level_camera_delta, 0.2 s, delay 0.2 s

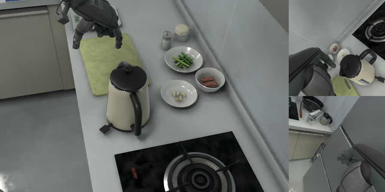R -459 650 -309, 0 100 0, 86 0 -50, 114, tips 18 -13 147, 25 124 148, 5 125 149, -15 125 145, -33 123 122. L -103 607 722, -15 98 13, -97 -12 -21, 70, tips 18 4 148, 18 -115 149, 7 -52 88, -12 -48 78, -25 -47 71. Camera 943, 4 75 66, 100 -5 0

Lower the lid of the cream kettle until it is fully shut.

R500500500500500500500 L500500500500500500513t500508499i500491499m500500499r500500500l500500500
